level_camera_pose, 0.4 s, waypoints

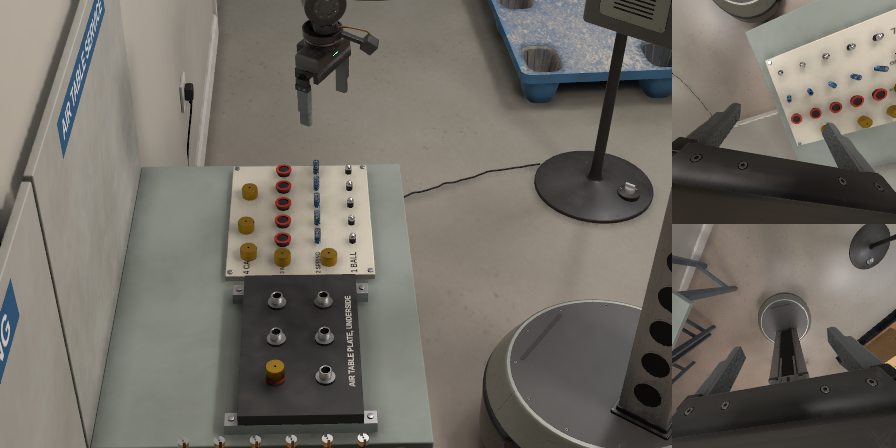R 426 851 1985, 0 100 0, 60 0 80, 110. L -15 1070 1671, 2 100 3, -51 3 -86, 110. Camera 2088, 0 63 78, 100 -1 0
R607713746500600500560500580110 L496768668502600503449503414110

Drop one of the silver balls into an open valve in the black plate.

L497775662500600500413501450110
